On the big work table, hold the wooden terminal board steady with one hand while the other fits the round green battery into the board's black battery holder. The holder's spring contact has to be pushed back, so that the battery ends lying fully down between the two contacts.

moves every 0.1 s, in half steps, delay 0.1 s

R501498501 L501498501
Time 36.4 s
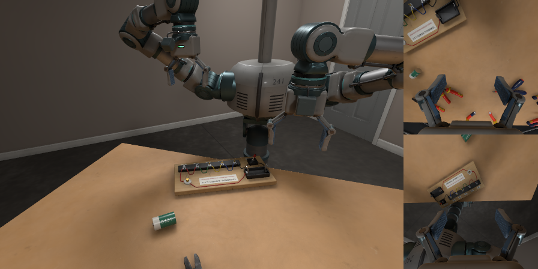C526 R485536409500600501405500533096e435498468 L549560360500600500595500468096e628519370

B499496500
B495486500
L499496504 B491472500
B487459500
B484450500
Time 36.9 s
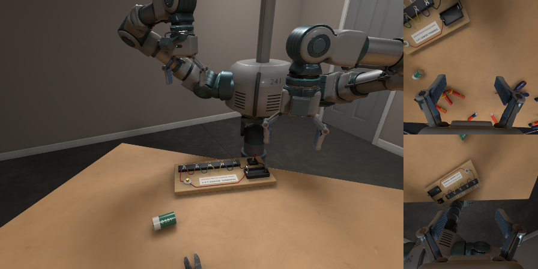C526 R479536414499600501405499532096e425499476 L542561365499600501595501468096e618518377

B482445500
B482445500
R501496501 B483448501
B485456501
B488467500
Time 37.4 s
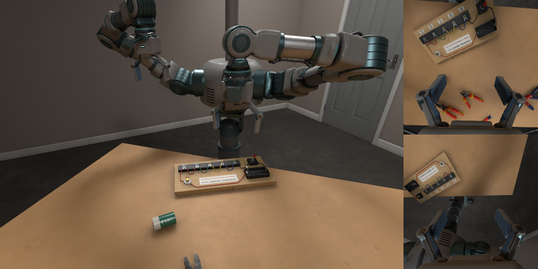C526 R449536435501600500405501532096e401498493 L513560386501600500595499468096e594519395

B492479499
hold
hold
hold
hold
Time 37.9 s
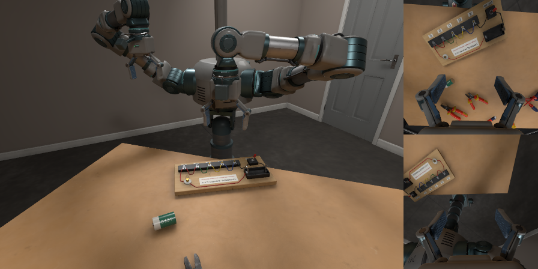C526 R448536436500600501405499532096e399497495 L512561388500600500595500468096e592519399

hold
hold
hold
hold
hold
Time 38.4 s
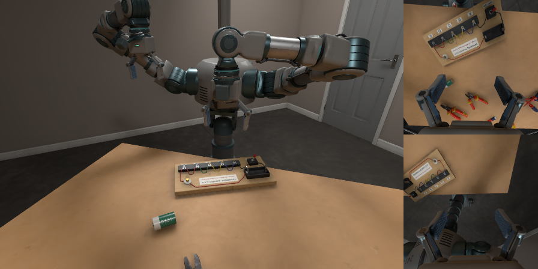C526 R446536437500600501405500533096e397498497 L510560389500600500595500468096e590519398

hold
R511502497500500500460 L499504496500490500500 B500500500
R516510493500500500460 L490510490500478500500
R521522487500500497460 L479520481500464500500
R530530482500500494460 L469528474500452500500
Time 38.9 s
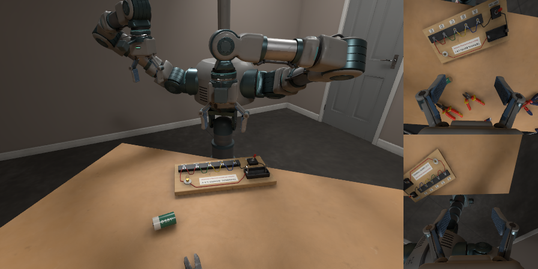C526 R449539436501600501405501533066e397499495 L508563386500600500599500483096e587519398

R536536476500500494460 L463532469499442501500
R538538473500500494460 L461534466499436501500e456504493
R540540475500500494468 L458534463499432501500e451506493
R541540476500500494500 L458534463497432500500e449508494
R541538476500500494500e516502462 L458534463497434500500e446512494
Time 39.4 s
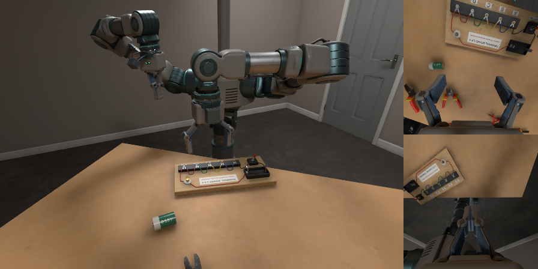C526 R459550428506600502406505533000e400499485 L496573376501600500591499542096e574521396

R540538475499500493500e516504462 L456534464499434501500e445514495
R540538475499500493500e514508461 L459534464499432501500
R538540476500500494500e516510459 L459534464499432501500
R538540476500500494500e517512458 L459534464496434501500
R540540475499500493500e517514458 L458538466496434501500
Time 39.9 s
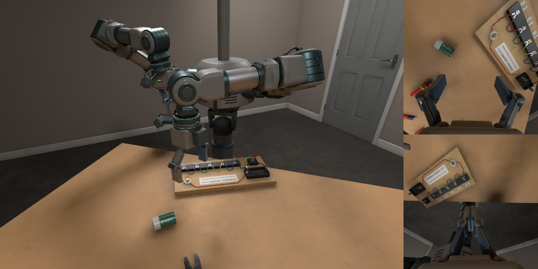C526 R469562421511599503406510533000e405501474 L484584366501600501547499588096e559525395

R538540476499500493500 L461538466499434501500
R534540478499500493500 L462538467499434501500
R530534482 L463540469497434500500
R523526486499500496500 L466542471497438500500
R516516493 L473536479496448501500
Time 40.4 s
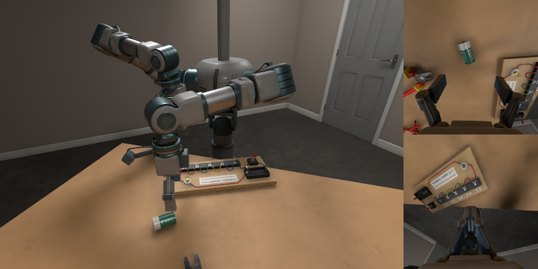C526 R478573415516599503406514532000e409504465 L473596356501600501487499599096e542534397

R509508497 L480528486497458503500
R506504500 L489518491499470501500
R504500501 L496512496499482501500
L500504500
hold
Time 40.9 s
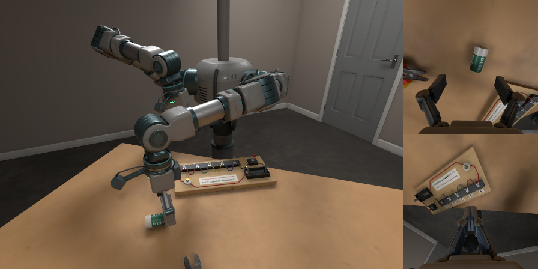C526 R478574414516599502407515532000e410505463 L469601353500600500463500593096e536539398

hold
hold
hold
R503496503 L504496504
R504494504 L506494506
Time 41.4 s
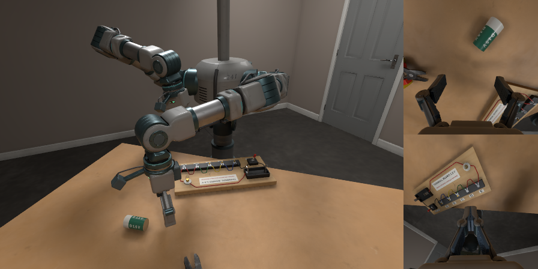C526 R478574414517599502407515532000e410505464 L469601353500600500463500593096e537539398

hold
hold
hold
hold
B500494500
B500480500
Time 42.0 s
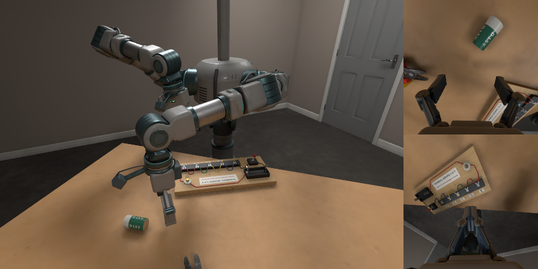C526 R479574414516599502407515532000e409505464 L469601354500600500463500593096e536539398

L499496504 B500465500
R483498508 B500454500
L479496513499500496500 B500451500
B500455500
B500468500
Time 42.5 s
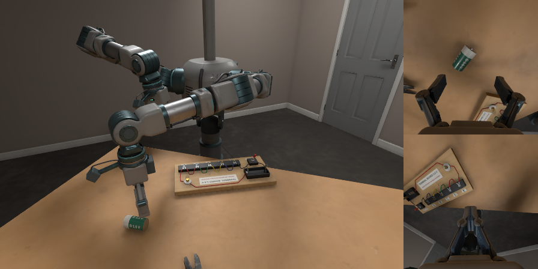C526 R454574423517598502407516532000e386505473 L445601362501600500463501593096e513539406

R517496497501500501500 B500486500
L528498492
hold
hold
hold
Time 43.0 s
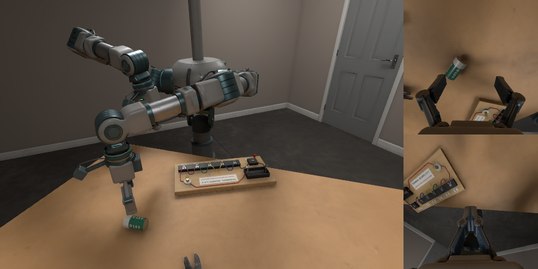C526 R456574422516599503406514532000e387504470 L446601361500600500463500593096e514538406

R484498507
hold
hold
hold
hold
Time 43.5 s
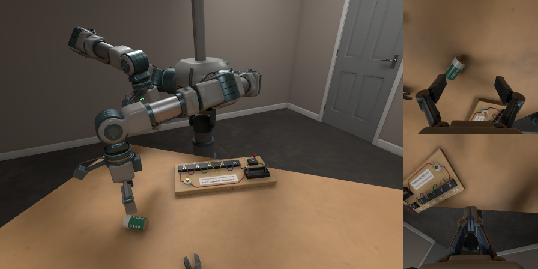C526 R452574424517599502407515533000e383505473 L442601363501600500463500593096e510539407

R511510489 L510496496500512500500 B500500500
R519526476 L516496487501526501500
R523544458 L517496477501542501500
R526558444 L520494472499556501500
R527560445e536536445 L521494473500558500500
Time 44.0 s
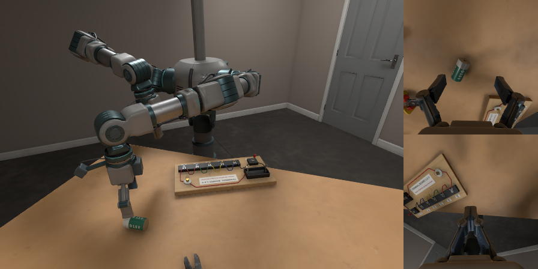C526 R456583415517599503407515533000e389510463 L445600358500600500493500600096e510540407

R524552456e533530456 L519494476500550500500
R516538473 L511494486500536500500
R510524487497498500500 L509496494500522500500
R504510496
hold
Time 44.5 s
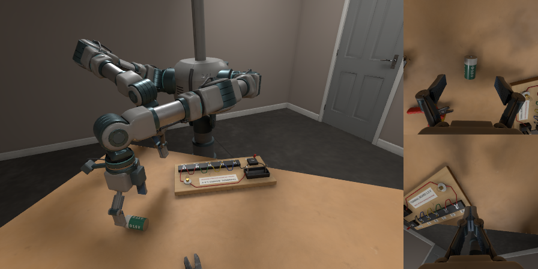C526 R460593407516599503406515532000e394515456 L448600353500600501523499597096e508543407

L504496504
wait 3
L503498506
hold
hold
L503508506500500500476
L501522507500500500460
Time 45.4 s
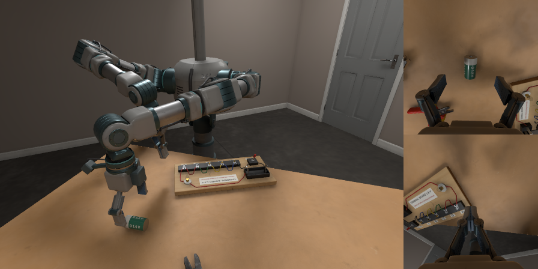C526 R460593407516599502406515532000e394515457 L448601353500600500522500598095e508543407

L500534506
L501534504499500501463
L501532504
L504524504
L503512506
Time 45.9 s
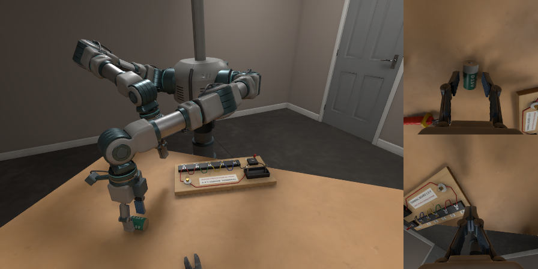C526 R460593407516599502406515532000e394515457 L447610354500600500522500598048e508548407

hold
hold
L503496503500500500460
L503496503500500500460
L503498506500500500460
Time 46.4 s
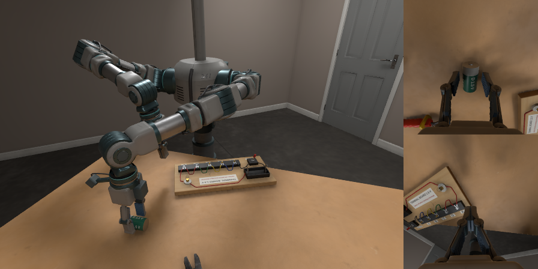C526 R460593407516599502406515532000e394515457 L447611354500600500522500598037e508548407

L504496504500500500463
L504496504
hold
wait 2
L506482506
L510466507
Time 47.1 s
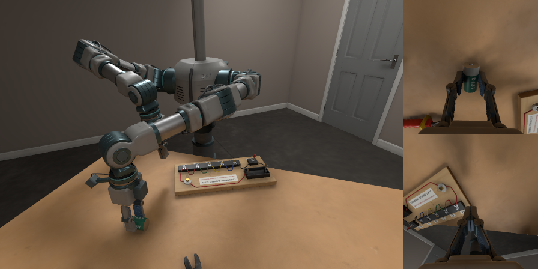C526 R460593407516599502406515532000e394515457 L447610354500600500522500597032e508547407

L523450514500498500500
L539436523500496500500
L562434534500494500500
L580442544501492501500
L590454549503490500500e610452492
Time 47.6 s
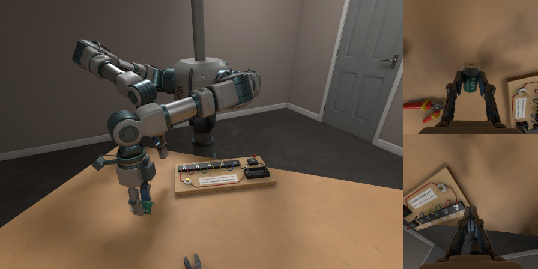C526 R459593407517599502406515532000e394515457 L457597359500600499519501598032e530533402

L593464549503490500500e603462499
L594474550503488500500e602468506
L596480552503488500500e598478511
L596484552503490497500
R501498501 L594486553503490497500
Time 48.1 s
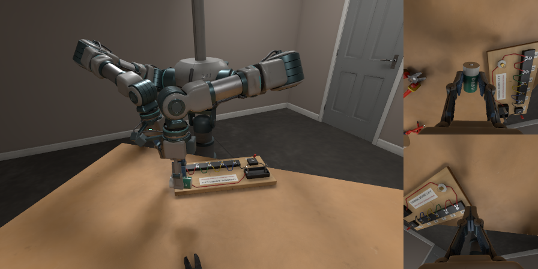C526 R460593407516599502406515532000e394515457 L483589372499600499509501600032e560524405

R511498497 L594490553501490499500
R525498495 L594494553501490499500
R545498489 L596498552503490500500
R564496482 L596500552503488500500
R575494477e568508464 L596504552501488499500e586516547
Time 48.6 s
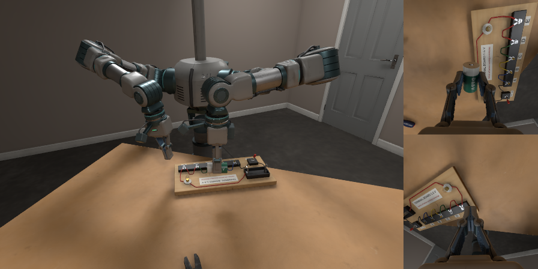C526 R467593405516599503406515532000e402517451 L509589386499600500499500600032e588526415

R579494475e574508467 L594504550501490499500
R581500477e575516468 L590506552503490497500
R577506478e572522471 L586510550503490497500
R561512482 L572512542501492499500
R544518488 L555512533501494499500
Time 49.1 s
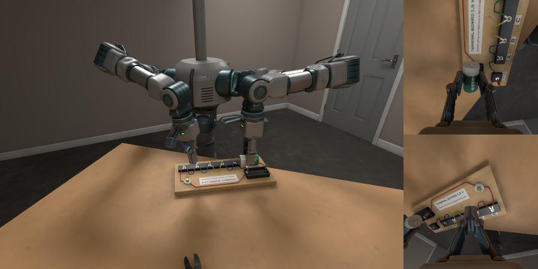C526 R489594397516599503406514532000e421520444 L534591398499600500490500599032e610536431

R525518495 L537508526500496497500
R511512497 L521504516
L507500507501498499500
R497500503
R497498503
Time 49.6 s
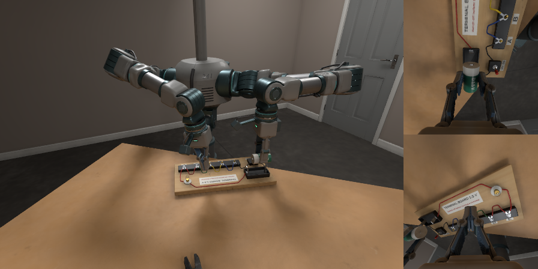C526 R495598395516599503406514532000e425523442 L542594402499600501487499599032e615540436

hold
hold
hold
R497496503
R496496504 L496494501
hold
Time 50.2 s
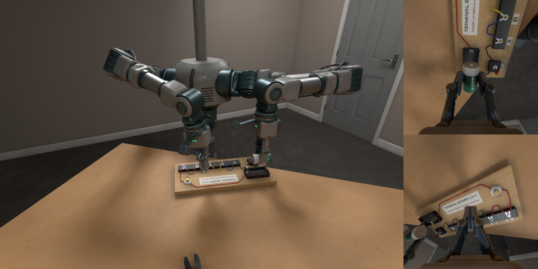C526 R495598395516599502406515532000e425523442 L542594402499600501487499599032e615540435

hold
hold
R490514504 L496498501
R483530503 L493500501
R482538501 L490500501
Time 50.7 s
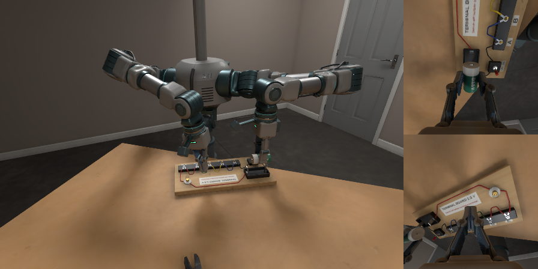C526 R493602395516599502406514532000e423524442 L541594402499600501487499599032e614540435

R484536501 L489500503
R490530504 L489502503
R496520504 L491502503
R500514503 L494506503
R500510503 L497510503
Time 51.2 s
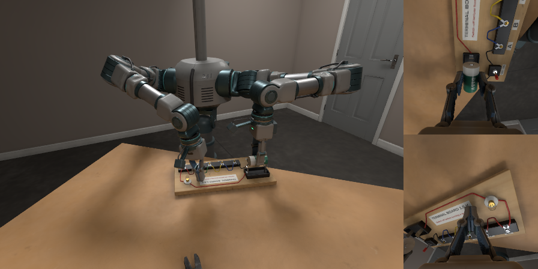C526 R491610395516599502406515532000e422529440 L539596402500600501487499599032e613539433

L500512503
L501516501
L501520501
L499520501
L497524503
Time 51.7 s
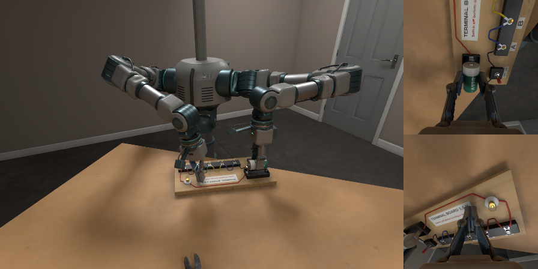C526 R491610395516599502406515532000e422529440 L539601402499600501487499599032e613541433

L499518501
L499516501
L499512501
L499506501
hold
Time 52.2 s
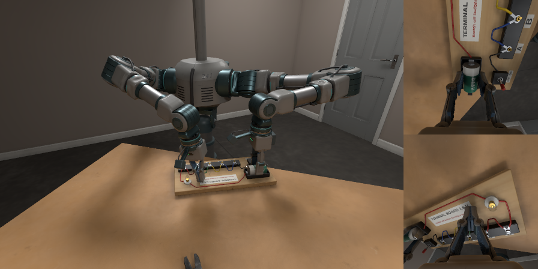C526 R491610395516599502406515532000e422529440 L539605402500600501487499599032e613542432

hold
L499500501
L499500501500500500518e500496500
Le500494500
hold
L499496501
L499492501
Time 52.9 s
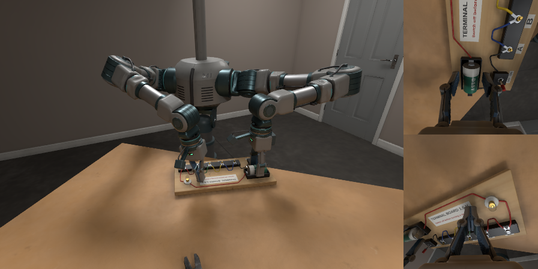C526 R491610395516599502406515532000e422529440 L539605402500600501487499599050e613541432

L499480501
R499502501 L499464501500500500540
R499490501 L499442501500500500540
R497470503500500500540 L499424501500500500540
R494442503500500500540e501470510 L497414503500500500534
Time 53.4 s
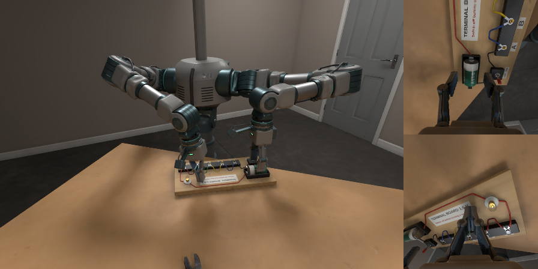C526 R491609395516599502406514532000e422527441 L539596402499600500487499599071e613539433

R491422503500500500540 L497412506
R486412503500500500540 L499418504e493470501
R483412503501500499540 L497430503e493470501
R482420501501500499540 L497450503
R484432501500500500529 L497468503
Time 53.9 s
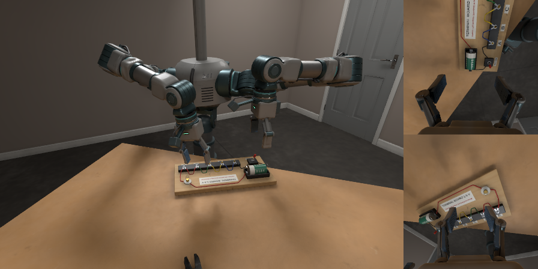C526 R488588395517599502406515532076e419517446 L539575402499600500487500599096e612532434

R490450501 L500482503
R494468503 L500492503
R497484503
hold
hold
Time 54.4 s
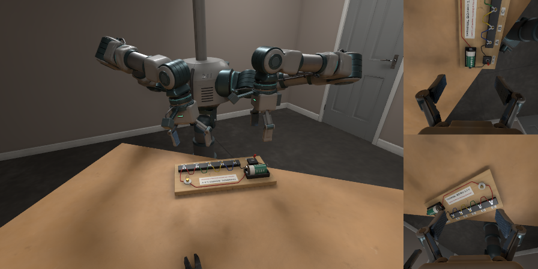C526 R486578395516599502406515532096e418514447 L539573402500600500487499599096e612531434

hold
hold
hold
hold
hold
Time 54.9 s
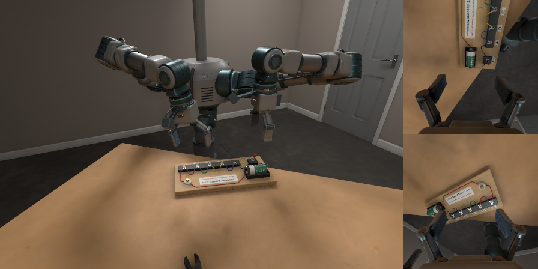C526 R486578395516599502406515532096e418514447 L539573402500600501487499599096e611531434

hold
hold
hold
hold
hold
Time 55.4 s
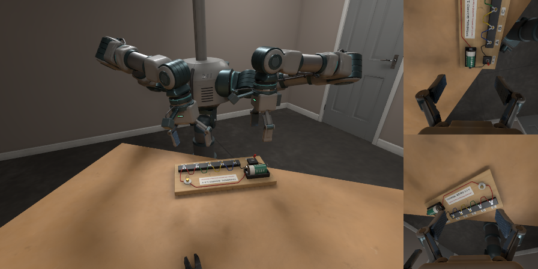C526 R486578395516599502406515532096e418514447 L539573402500600501487499599096e611531434

done
